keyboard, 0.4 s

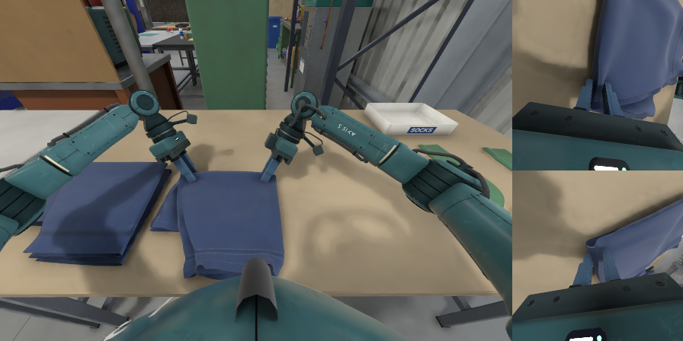R 27 357 362, -45 85 -27, -1 -31 -95, 20. L -182 358 362, 44 85 -28, -2 -30 -95, 20. Base. Head 0 43. Camera 378, 0 68 73, 100 0 0

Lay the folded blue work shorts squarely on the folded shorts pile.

R> f1 s4 x12 L> s4 k1 x13
